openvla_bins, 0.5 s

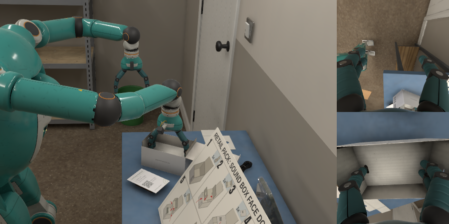R 3 135 1448, -2 89 46, -92 -20 34, 118, tips 0 -68 146, 12 67 146, -12 67 147. L -158 -102 1751, -4 89 45, 99 -2 11, 118, tips 0 68 146, 12 -67 147, -12 -67 147. Base. Camera 834, 4 -89 -46

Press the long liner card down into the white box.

127 151 140 130 127 130 239 128 128 127 128 128 128 128 128 128 128 128 128 128 128 128 239 128 128 128 128 128 128 128 128 128 128 128 128
